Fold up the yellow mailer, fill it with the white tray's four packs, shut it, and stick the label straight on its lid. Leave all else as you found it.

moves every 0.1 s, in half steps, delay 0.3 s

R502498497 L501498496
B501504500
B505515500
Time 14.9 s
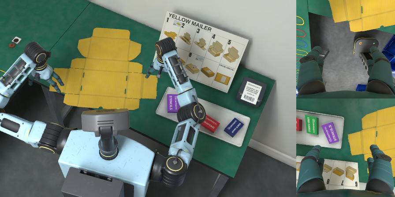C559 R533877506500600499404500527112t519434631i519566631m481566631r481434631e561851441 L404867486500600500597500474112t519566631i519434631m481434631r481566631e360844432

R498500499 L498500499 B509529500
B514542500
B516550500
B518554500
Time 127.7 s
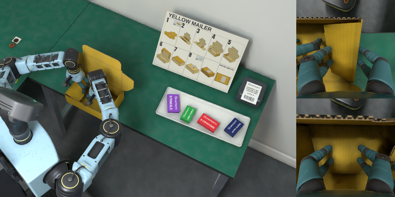C559 R459919494499600500411499546059t519461630i519537631m481538631r481461630e479854420 L433907510503600499412503548060t518536631i519460631m481460631r481537631e358874508

L493526502t500501500i500501500m500501500
L492524504t500494499i500509499m500509499r500491499
L492524504
L492524504t500493499i500508499m500508499r500491499
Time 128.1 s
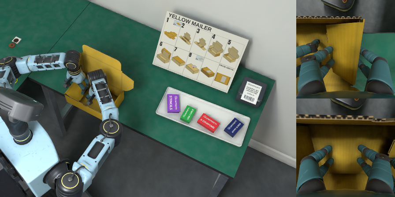C559 R459919494499600500411499546059t519461630i519537631m481538631r481461630e479854420 L432910510500600500412500548054t518534631i519464631m481465631r481534631e358872509

L492518504t500494499i500508499m500508499r500492499
L491512505t500495500i500507500m500508500r500492499
L492506504t500495500i500507500m500507500r500493499
L492502504t500495500i500508499m500508499r500492499
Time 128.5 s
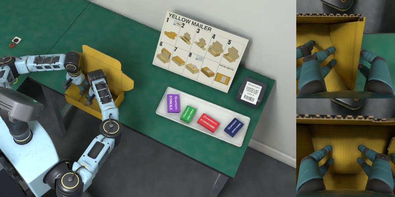C559 R459919494499600500411499546059t519461630i519537631m481538631r481461630e479854420 L431914511500600500412500548042t518528630i519470630m481470630r481527630e356872509

L492500504t500494499i500510498m500510498r500491498
L492500504t500493499i500511498m500511498r500490498
L492500504t500493498i500511497m500512497r500489497
L492500504t500493498i500512497m500512497r500488497
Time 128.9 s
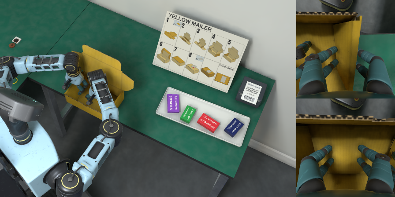C559 R459919494499600500411499546059t519461630i519537631m481538631r481461630e479854420 L430915512500600501412499548031t518522630i519475630m481475630r481521630e354872509

L492500504t500493498i500512496m500513496r500488496
Li500514496m500514496r500488496
Lt500493498i500516494m500516494r500487495
L493500502i500518494m500518494r500487495
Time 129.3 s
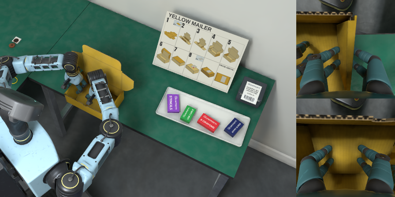C559 R459919494499600500411499546059t519461630i519537631m481538631r481461630e479854420 L429915512500600500412500548020t518516629i519480630m481480630r481515629e353872509

Lt500493498i500519493m500520493r500486494
Lt500492497i500520492m500521492r500485493
Li500522491m500522491r500484493
Lt500491496i500523490m500523490r500483492
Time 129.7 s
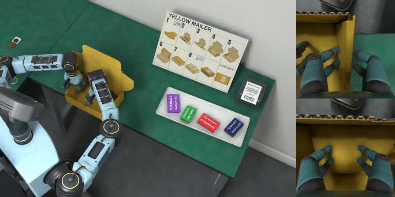C559 R459919494499600500411499546060t519461630i519537631m481538631r481461630e478854420 L428915512500600500412500548019t518514629i519479630m481479630r481514629e353871509

Li500524490m500524489r500482491
Lt500490496m500523490r500481491
Li500518492m500519492r500482491
Lt500489496i500516493m500517493r500479490
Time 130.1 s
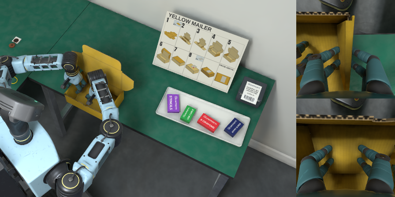C559 R459919494499600500411499546060t519461630i519537631m481538631r481461630e479854420 L428915513500600500412500548013t518513628i519483629m481483629r481512629e352871509

Lt500488495i500517492m500518492r500478489
L501496498t500488495i500519491m500519491r500477488
Lt500490496i500516492m500517492r500481490
Lt500496498i500506497m500507497r500493496
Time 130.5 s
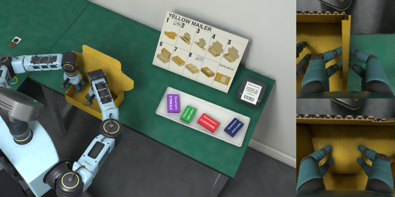C559 R459919494499600500411499546060t519461630i519536631m481538631r481460630e479854420 L427915513500600501412499548004t518510628i519489627m481489627r481509628e352871509

Lt500501500i500499500m500499500r500501500
Lt500503500i500497500m500497500r500503500
hold
hold
hold
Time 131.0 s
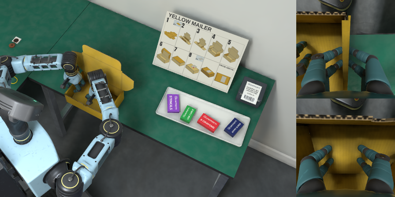C559 R459919494499600500411499546060t519461630i519536631m481538631r481460630e479854420 L428915513500600501412499548008t518512628i519487628m481488628r481512629e353871509

Li500501500
Lm500501500
hold
L500496500
L500470500
L500438500e506474512
L501410498e510456520
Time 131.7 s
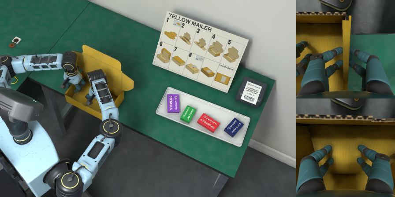C559 R459919494499600500411499546060t519461630i519536631m481538631r481460630e479854420 L428915513500600501412499548010t518513628i519487628m481487628r481513629e353871509

L505400497e513442526
L519420489e527448524
L534450479e541462519
L536478480t500503501i500497501m500497501r500504501
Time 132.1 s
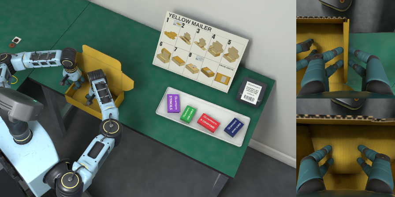C559 R459919494499600500411499546060t519461630i519536631m481538631r481460630e479854420 L428904513500600501412500548010t518513628i519487628m481487628r481513629e354866511

Lt500505502i500495502m500495502r500505502
Lt500506503i500494503m500494503r500506502
Lt500505502i500495502m500495502r500505501
Lm500496501r500504501
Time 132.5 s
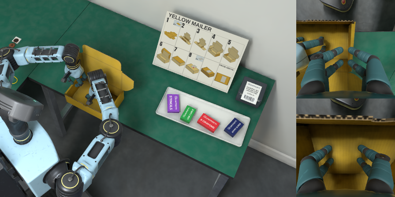C559 R459919494499600500411499546060t519461630i519536631m481538631r481460630e479854420 L432898510499600501412499548014t518515629i519485629m481485629r481515629e359862513

Li500497501
Lt500501500
L498508499498500499500
L498518499
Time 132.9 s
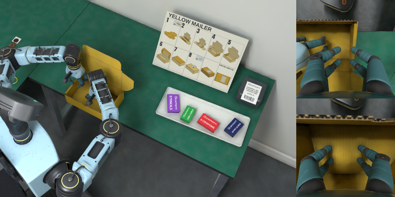C559 R459919494499600500411499546060t519461630i519536631m481538631r481460630e479854420 L433898510500600501412499548023t518520631i519480631m481480631r481520631e359862514

L498528499
L500530497
L501522498
L501518498
hold
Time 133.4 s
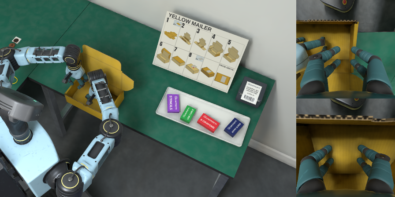C559 R459919494499600500411499546060t519461630i519536631m481538631r481460630e479854420 L432900510500600500412500548025t518520631i519480631m481480631r481520631e358862513

Lt500502501r500502501
hold
Lt500502502r500503502
Lt500503502
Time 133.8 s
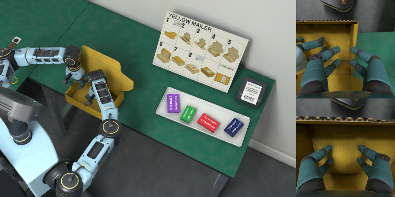C559 R459919494500600500411499546060t518461630i519537631m481538631r481460630e478854421 L432901510500600501412499548024t518519630i519480631m481480631r481519630e359862513

Lr500503502
hold
R498510499 L498514499t500506502i500497500m500497500r500506502
R501478498 L497498500r500507502
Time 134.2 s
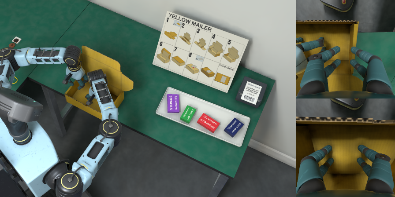C559 R459919494500600500411499546060t518461630i519537631m481538631r481460630e478854421 L432901510499600501412499548024t518520631i519480631m481480631r481519630e359862513

R502440497500502500500 L493480502t500507502i500498500
R505402497 L481484508r500507502
R506378492i500502500m500502500r500498501 L470500512r500504501
R508376468493502502500 L470530509t500498499r500499499
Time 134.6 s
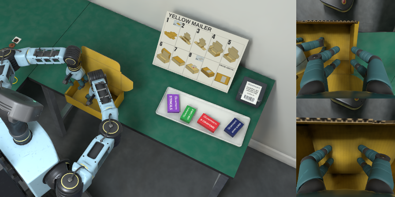C559 R459918494499600500411499546064t518459631i519539631m481539631r481460631e479854420 L433900510499600500412499548028t518521631i519477631m481478631r481521631e359862513

R509382443485502506500e534446483 L481560505r500497499
R513396416476502511500 L492556501
R512408400470500515500 L498540499r500498499
R510432416
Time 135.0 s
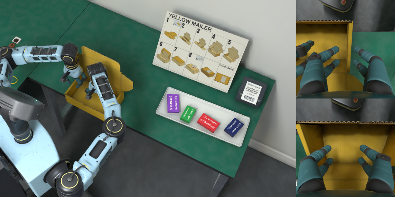C559 R460899491499600498412500547067t518459631i519542631m481541631r481458631e484846418 L428903512500600500412500548032t518525632i519477631m481477631r481525632e353862513

R505458445484500508500
hold
hold
hold
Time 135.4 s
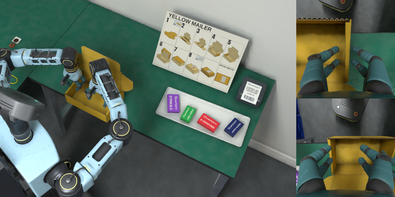C559 R461888479493599488412500548067t518459631i519542631m481541631r481458632e490841414 L428908512500600500412500548031t518524632i519477631m481477631r481523631e353863512

R501500496499500502500
hold
hold
L500498497
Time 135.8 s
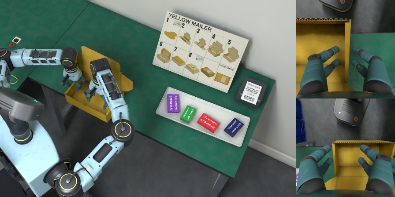C559 R461887478492599485412500548067t518459631i519542631m481541631r481458632e490841414 L428908512500600500412500548031t518524632i519477631m481477631r481523631e352863512

R501502496
L498498496
hold
hold
hold
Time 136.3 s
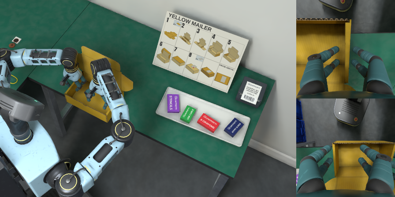C559 R461887477492598485412500548067t518459631i519542631m481541631r481458632e491841413 L428908512500600500412500548031t518524632i519477631m481477631r481523631e352863512

hold
R499498502 Lt500494499i500505500m500504500r500495500
R501498506
R503498510 Lt500494500i500505500m500504500
R503500510 Lt500495500i500505500m500504500r500495500
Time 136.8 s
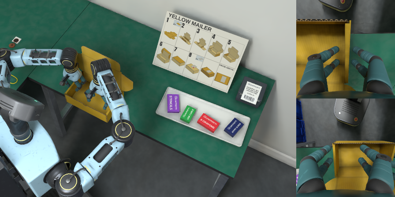C559 R461887477492598485412500548067t518459631i519542631m481541631r481458632e491841413 L428908512500600500412500548029t518523631i519478631m481477631r481522631e352863512

R504500511 Lt500496500i500505500m500504500r500495500
R504500511 L500498500t500495500i500505500m500504500
R504498511 L502498507500498500500t500495500i500505500m500504500r500495500
R504498511 L505498517500496500500t500495500i500505500m500504500r500495500
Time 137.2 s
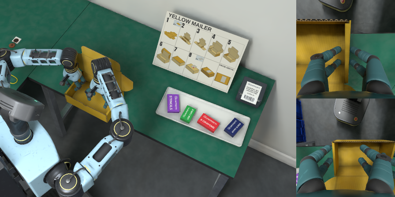C559 R462887479491598485412500548067t518459631i519542631m481541631r481458632e489841415 L428908512500600500412500548016t518516631i519484631m481482631r481516631e352863512

R503498510500498500500 L508498532500492500500t500501500i500505500m500504500r500495500
R504500511 L513498545500490500500i500501500m500504500r500495500
R504500511 L512500555500488500500m500499500r500495500
R503500512 L513500558500486500500t500493498i500507497m500506498r500495498
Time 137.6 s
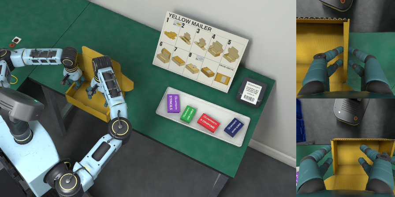C559 R462887481491598485412500548067t518459631i519542631m481541631r481458632e487841416 L429908514500600499411500546008t518512631i519488632m481486631r481511631e353863512

R503498512 L510500551501488498500t500485494i500519491m500518492r500484492
R503498510 L509498540503490500500t500478489i500528483m500531483r500476485
R502498507 L507498523t500478489i500529481m500532481r500474483
Lt500480489
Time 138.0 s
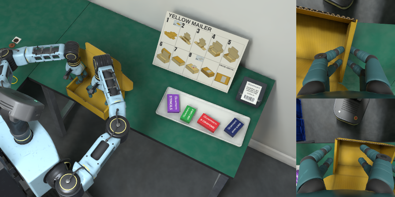C559 R463887484491598484412500547067t518459631i519542631m481541631r481458632e485841418 L431908523500600499409500541005t518512631i519491631m481486631r481508631e356863513

Lm500530482
Lt500480490
hold
hold
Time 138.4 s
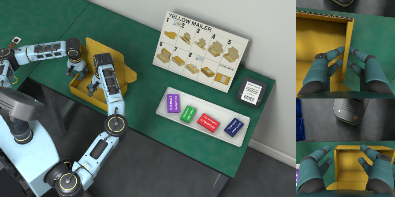C559 R463887485491598484412500547067t518459631i519542631m481541631r481458632e484840418 L432908526500600500408500539003t518511630i519492630m481488631r481507630e357863513

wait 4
R532496449503494500500t500488501i500511500m500512500r500489500 Lt500490496i500516493m500516493r500486493
R562492401504490498500e602508415 Lt500501500i500501500m500499500r500499500
R591490358506484499500t500490500e631506372 Lt500502500i500498500m500498500r500502500
R604490338506484499500e628488346 L501492496t500504500i500496500m500496500r500504500
R605492331504482501500e609482339 L500464497t500510500i500488500m500490500r500513500
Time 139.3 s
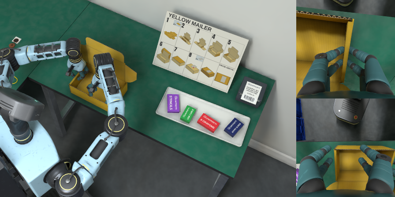C559 R465887483492599485411500546076t518453632i519546632m481546632r481454632e490841414 L431908527500600500408500538004t518511630i519491631m481487631r481508630e357863513

R605490331503482500500 L500432497498496499500t500522500i500474499m500479500r500527499
R603490329503482500500 L505416491494482495500t500517500i500479500m500484500r500522500
R605490331503482500500 L510418480486462492500i500487500r500514500
R605490331503482500500i500501500 L516432470478442486500r500504500
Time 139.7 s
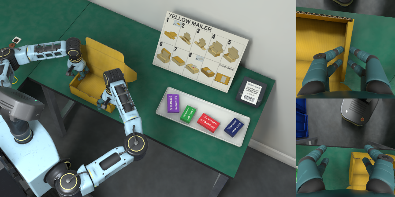C559 R481885460494599489408499538089t518447631i519552631m481553631r481447632e509839390 L432906526500600500408500538019t519519631i519484631m481481631r481515631e357862513

R607490332501482498500e509500317 L520448465472426483500
R607490332501482498500 L521458460468416480500e484498498
R605490331501482498500 L522464459465412480500e475498496
R604490332501482498500 L522464456466410478500
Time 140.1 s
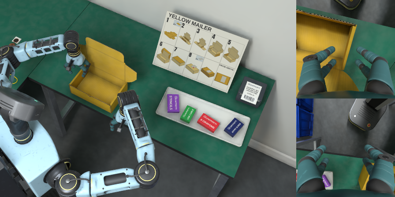C559 R497884435495600492404498529090t518447631i519553631m481553631r481447632e515840361 L433894524506600494402507519050t519533631i519467631m481467631r481533631e358860514

R604490332502482497500 L522466456466410478500
R605490334502482497500 L522466456466410478500
R605490334504482498500 L522466456465410477500
R607490332504482498500 L522466456465410477500
